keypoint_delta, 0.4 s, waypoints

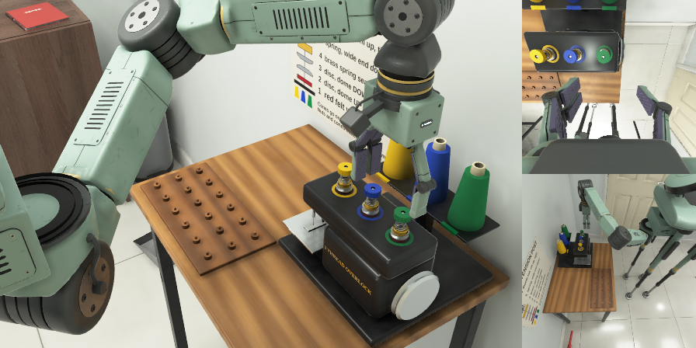R 158 452 575, 0 100 0, 51 0 -86, 90. Base. Camera 715, -2 59 80, 100 3 0

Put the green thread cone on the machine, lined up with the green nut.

done
